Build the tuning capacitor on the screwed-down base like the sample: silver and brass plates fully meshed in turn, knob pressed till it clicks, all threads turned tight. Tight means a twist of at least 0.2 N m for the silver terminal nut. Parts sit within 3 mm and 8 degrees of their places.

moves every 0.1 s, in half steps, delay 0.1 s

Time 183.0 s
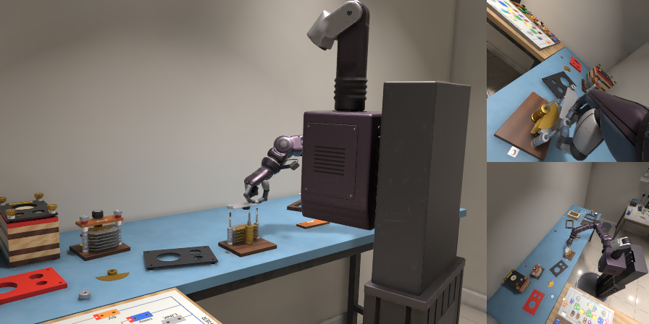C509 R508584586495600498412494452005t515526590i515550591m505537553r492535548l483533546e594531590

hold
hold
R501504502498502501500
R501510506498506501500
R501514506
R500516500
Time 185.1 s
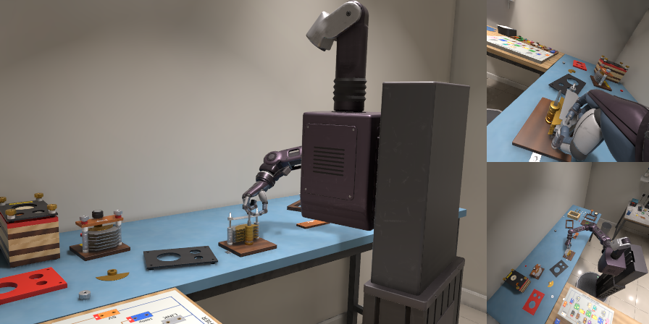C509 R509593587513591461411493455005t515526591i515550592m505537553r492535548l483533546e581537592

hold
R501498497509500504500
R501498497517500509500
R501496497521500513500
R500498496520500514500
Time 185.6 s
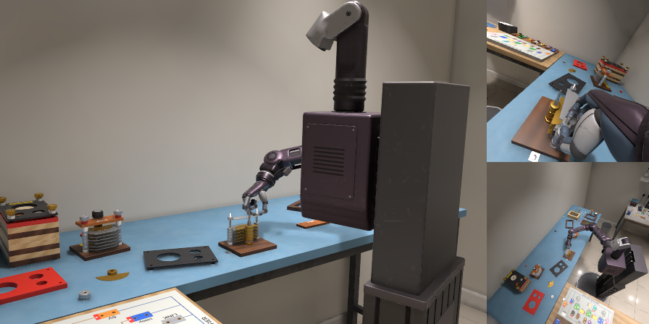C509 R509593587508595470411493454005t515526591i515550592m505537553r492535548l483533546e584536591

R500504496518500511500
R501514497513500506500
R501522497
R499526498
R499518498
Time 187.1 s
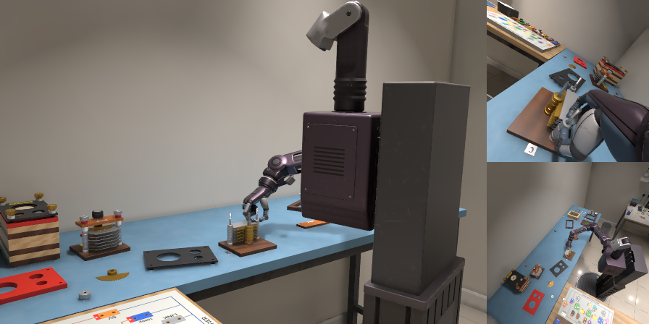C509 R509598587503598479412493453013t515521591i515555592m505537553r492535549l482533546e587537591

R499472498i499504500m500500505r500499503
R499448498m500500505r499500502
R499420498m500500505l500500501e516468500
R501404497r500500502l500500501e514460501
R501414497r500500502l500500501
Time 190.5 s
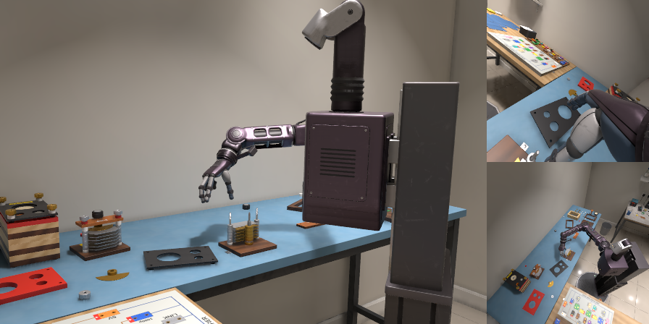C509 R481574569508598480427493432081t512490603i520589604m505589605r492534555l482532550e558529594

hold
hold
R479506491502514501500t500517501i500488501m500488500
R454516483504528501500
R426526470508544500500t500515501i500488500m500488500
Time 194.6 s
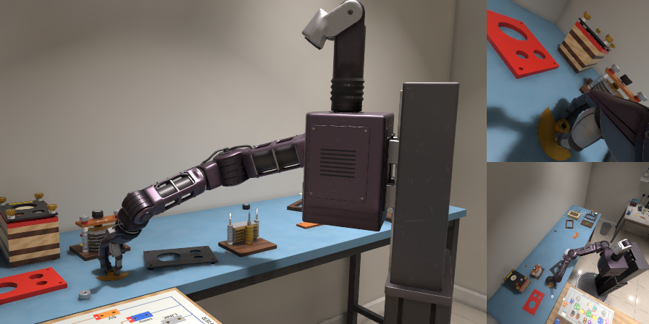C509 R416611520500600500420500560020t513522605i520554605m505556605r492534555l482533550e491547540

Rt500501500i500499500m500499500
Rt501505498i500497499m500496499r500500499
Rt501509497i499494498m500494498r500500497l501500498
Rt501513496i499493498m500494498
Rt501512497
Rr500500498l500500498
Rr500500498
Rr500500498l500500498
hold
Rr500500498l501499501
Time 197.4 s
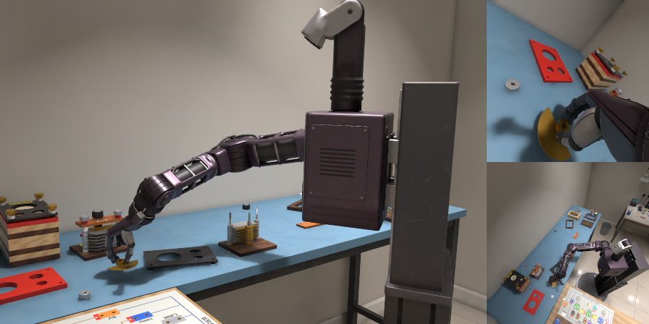C509 R427600511500600501401500513018t513524604i520554605m505554605r492534550l483532547e497538557

R557476458500422500500e523472541
R560476460500422500500e519464534
R561474463499422498500e515460527
R559474466499420498500
R559474466499420498500
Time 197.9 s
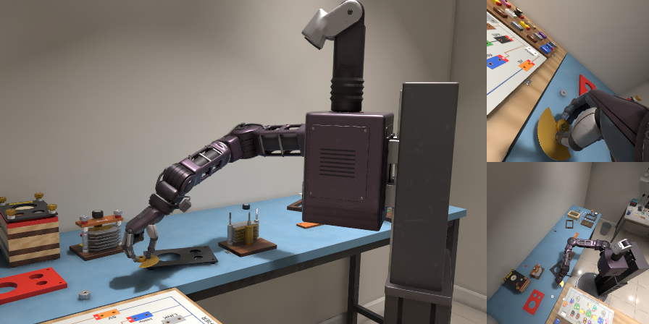C509 R442594502500600501416500446018t513524604i520554605m505554605r492534550l483532547e502529565

R560476468499422498500
R558474470498422499500
R559474472498422501500
R561476474500422500500
R562476476499422498500
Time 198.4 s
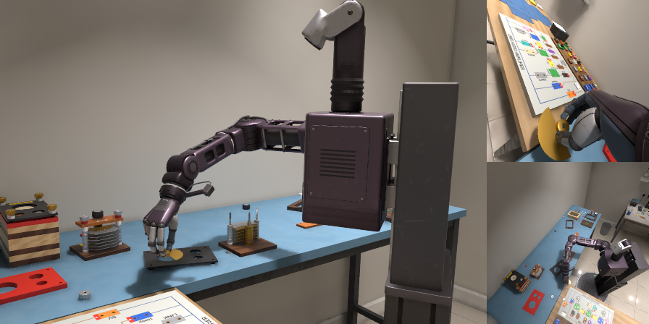C509 R458587495499600501471500404018t513524604i520554605m505554605r492534550l483532547e503529567

R560474476499420498500
R560476478499420498500e484508479
R561476480499420498500e481498476
R561474482499422498500e478496471
R560476484500422500500e475472467
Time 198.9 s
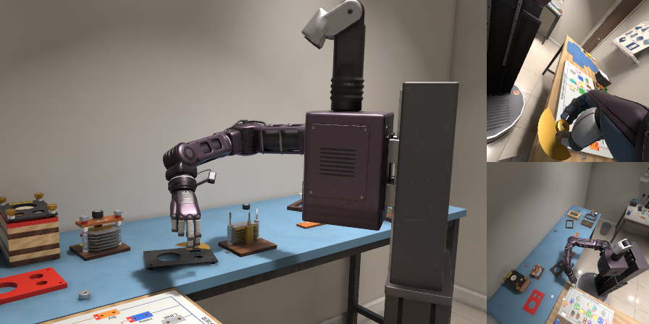C509 R474581490499600500541500409018t513524604i520554605m505554605r492534550l483532547e499530562

R560474486500422500500
R557476489501426498500
R547480492501440498500
R534488495500456500500
R520492497500476500500
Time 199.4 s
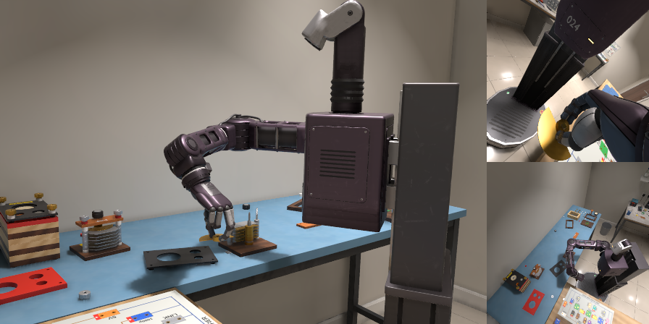C509 R488575488499600500586501449018t513524604i520554605m505554605r492534550l483532547e495526555

Re494416479
hold
hold
hold
hold
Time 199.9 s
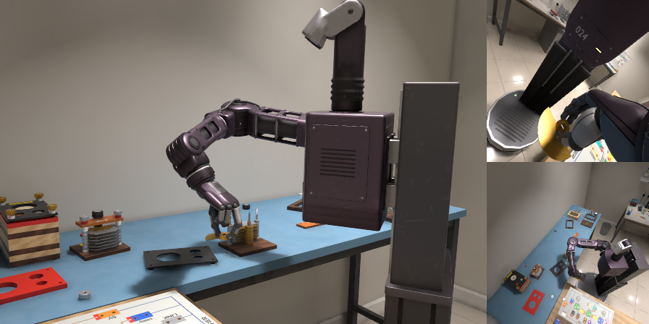C509 R489575488499600500590500456018t513524604i520554605m505554605r492534550l483532547e494516553

hold
B501498500
B502491500
B504481500
B507470500
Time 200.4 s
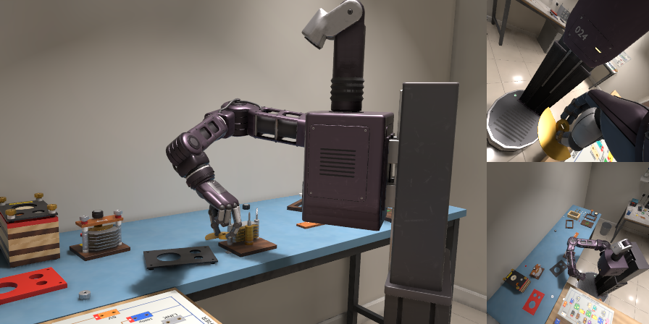C509 R489575489500600500590501456018t513524604i520554605m505554605r492534550l483532547e495516557

B510460499
B512452499
B513446499
B514442499
B515438499
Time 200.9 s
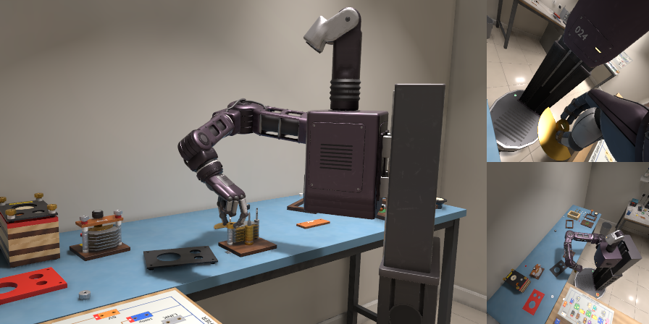C509 R494575515499600500589500455018t513524604i520554605m505554605r492534550l483532547e499516583

B515435499
B515435499
B515436499
B515439499
B514444500
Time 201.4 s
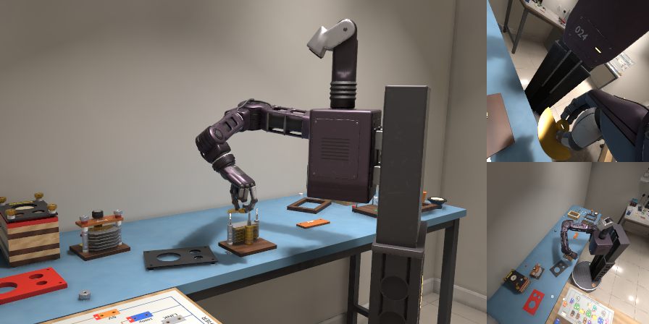C509 R500575550499600500589500455018t513524604i520554605m505554605r492534550l483532547e506516618

B512450500
B510458499
B508466499
B506475500
B503486500
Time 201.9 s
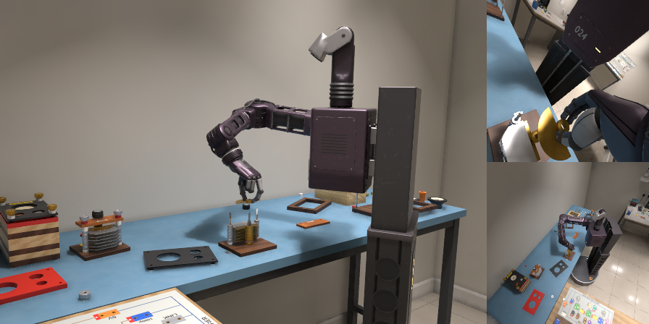C509 R504575574499600500589500455018t513524604i520554605m505554605r492534550l483532547e510516639

hold
hold
hold
hold
hold
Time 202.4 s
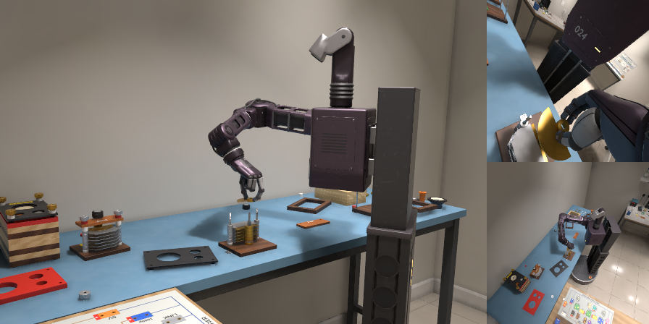C509 R504575575499600500589501455018t513524604i520554605m505554605r492534550l483532547e510516641

R499520498500498500500
R496538493
R497530495500498500500
R499512496
hold
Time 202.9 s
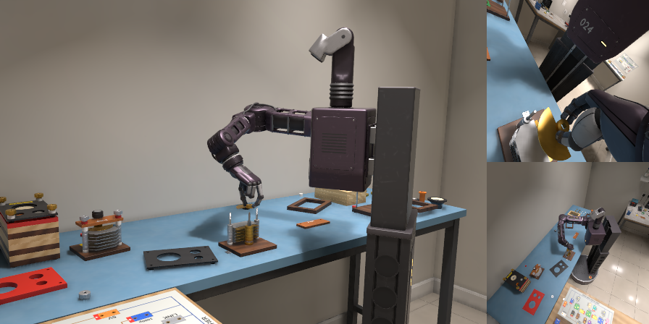C509 R504580575500600500590500456018t513524604i520554605m505554605r492534550l483532547e509520640

hold
R500506494502498499500
R499514490
R500520492502498499500
R499522496
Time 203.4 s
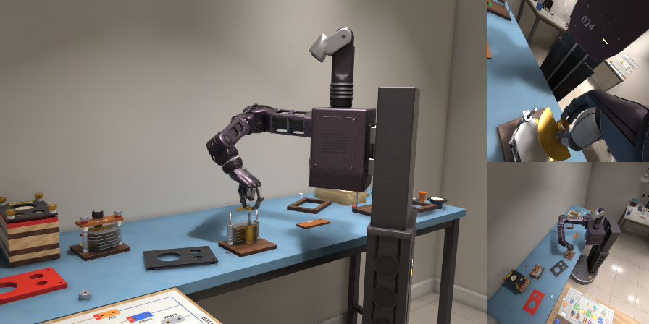C509 R504582574500600501590500457018t513524604i520554605m505554605r492534550l483532547e508521638

R499526498e496512493
R501530498e496514493
R501532498e496516499
R502530499e498516501
R502518499
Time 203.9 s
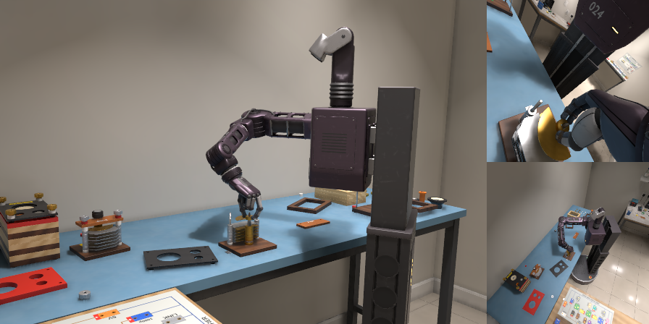C509 R503590574500600501590500457018t513524604i520554605m505554605r492534550l483532547e507525637

hold
hold
hold
R501506498
R499512498
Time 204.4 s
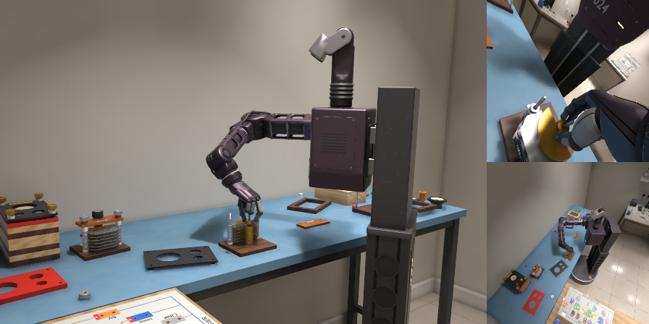C509 R504592574500600501590500457018t513523604i520553605m505554605r492534550l483532547e507526637

hold
R502502499
hold
hold
Rt501509498i499496499m500496499l500499501
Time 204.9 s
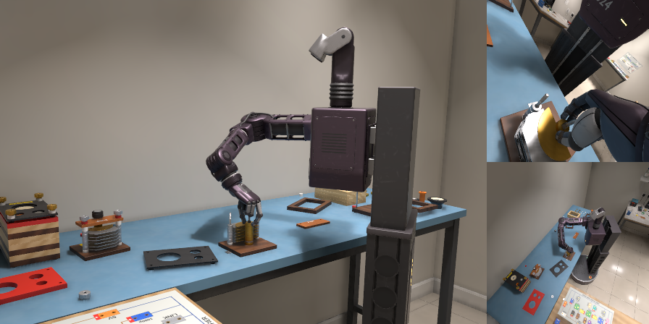C509 R504593574500600501590500457018t513523604i520553605m505554605r492534550l483532547e507527636

R501500498t500503500i500499500m500499500l500500501
R501502498t500499500i500501500m500501500l500501500
Rt500497500i500503500m500503500l500501499
Rt500495500i500505500m500505500
Rt500492500i500509500m500509500r500500502l500500501
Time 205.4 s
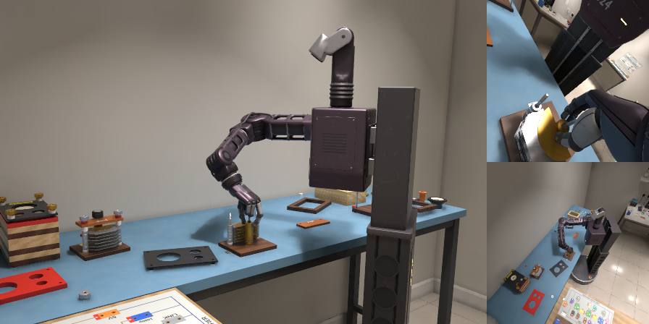C509 R504594574500600501590500457024t512520604i520556605m505557605r492534549l482532547e507527636

Rt500492500i500507500m500507500
Rm500504500r499501504
Rt500499500r500500503l500500501
Rr500500503
Rt500502500
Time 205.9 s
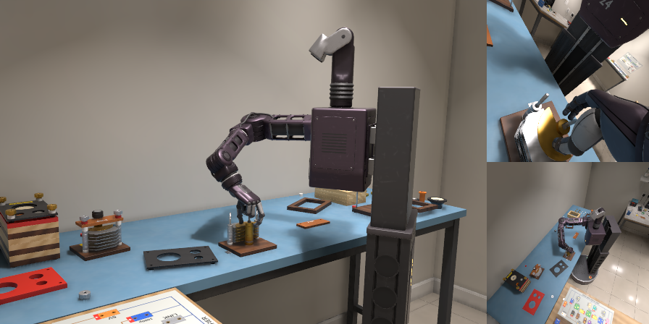C509 R504594574500600501590500457037t512514604i520563605m505563605r492534554l482532549e507527636

Rr500500502l500501501
R500498500
R500496500
R501492498
R501470498
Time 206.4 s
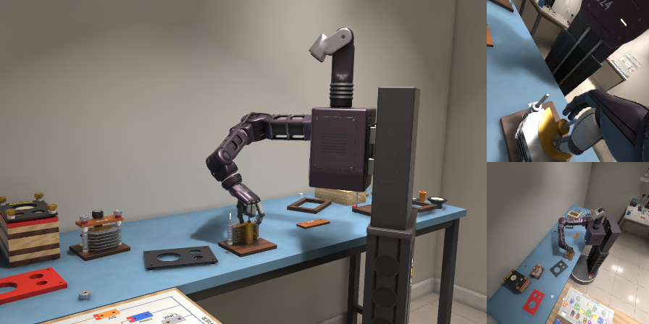C509 R504593574500600501590500457036t512515604i520563605m505563605r492534555l482533550e507527637

R500446500
R496432507499506502500e511454518
R492434517497514503500e519454530
R480454541495528503500
R468480567491544505500
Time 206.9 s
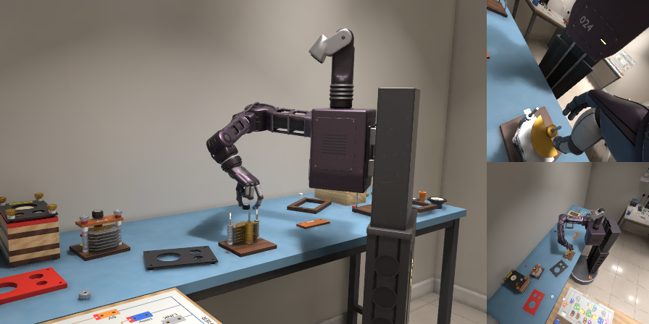C509 R501578578498600499585501448036t512515604i520563605m505563605r492534555l482533550e512518644

R463504593488558509500
R465520609487566512500e590514604
R473542609489566513500
R482560594491558513500
R490564571495544512500
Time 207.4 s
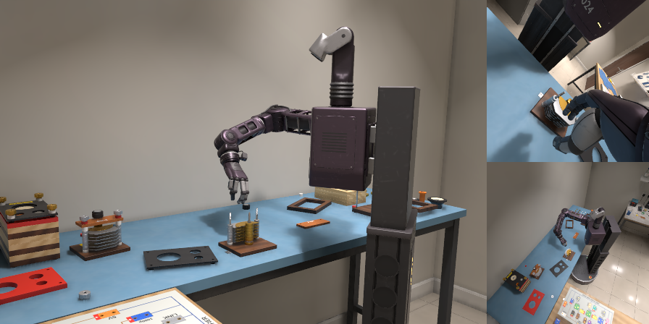C509 R493586604485599492545500411036t512515604i520563605m505563605r492534555l482533550e534524668

R496550547498528509500
R500528523501514504500
hold
hold
hold
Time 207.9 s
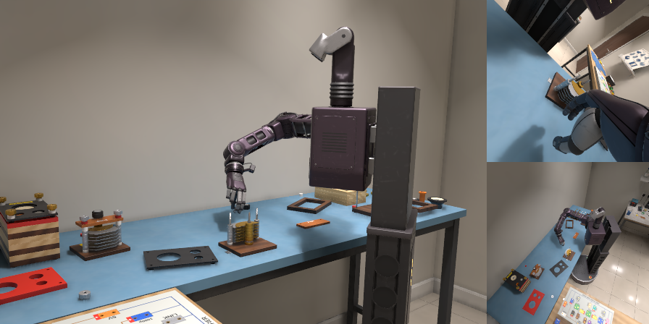C509 R492593611481598494533500406036t512515604i520563605m505563605r492534555l482533550e540528672

R499498498
hold
Rt500497501i499504501m500497498
Rt500490501i498512501m499486490
Rt500481500i495520500m499475474
Rt501478498i495521498m500478465
Ri495514497m501487471
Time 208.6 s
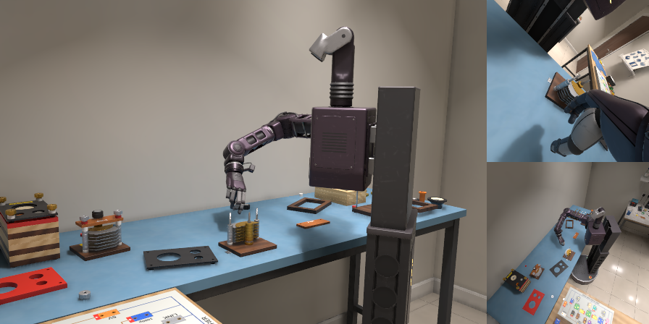C509 R492593611481598494533500406046t512502605i517579606m504544588r492534555l482533550e540528672

Rt500491498m501497482
Rm500499493
Rm500500496
hold
B500499494
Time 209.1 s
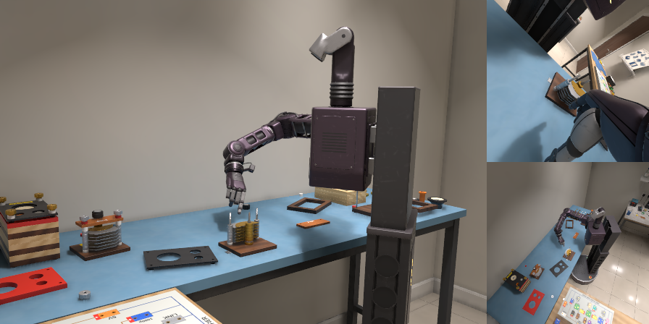C509 R492593611481598494533500406059t512490603i513585605m505537563r492534555l482533550e540528672

B501497482
B503494467
R502500499 B504491453
B505489442
B505488433
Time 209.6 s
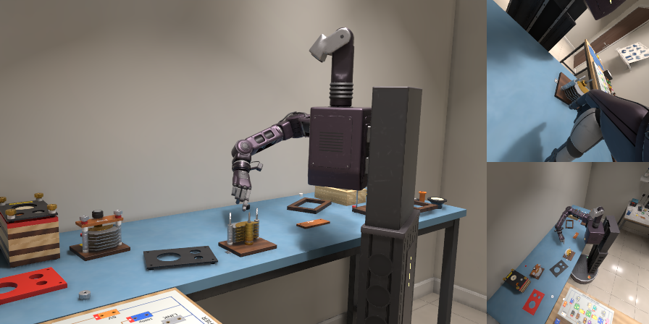C509 R499593626480598496520500402059t512490603i513585605m505537562r492534555l482533550e555528680

B506487428
B506486426
B505486428
B505487431
B505489440
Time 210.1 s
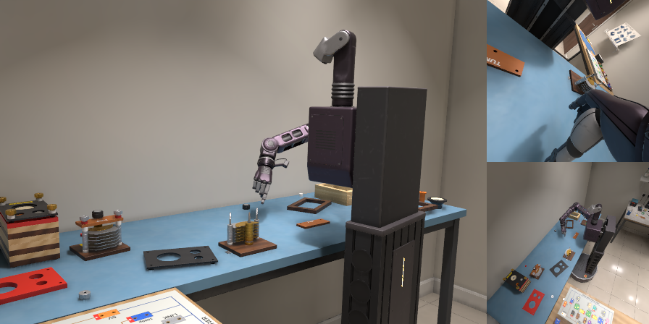C509 R520593652480598502493500400059t512490603i513586605m505537562r492534555l482533550e588528689

B504491451
B503493464
B501496479
hold
hold
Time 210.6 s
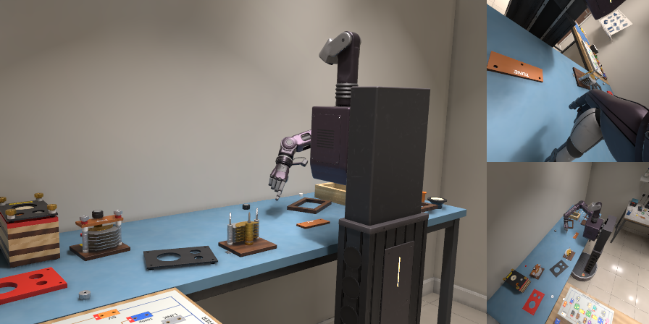C509 R532593661480598504482500402059t512490603i513586605m505537562r492534555l482533550e603528690

hold
hold
hold
R497500523500510503500t500509501i500494500
R493502552503522506500t500517501i500488500
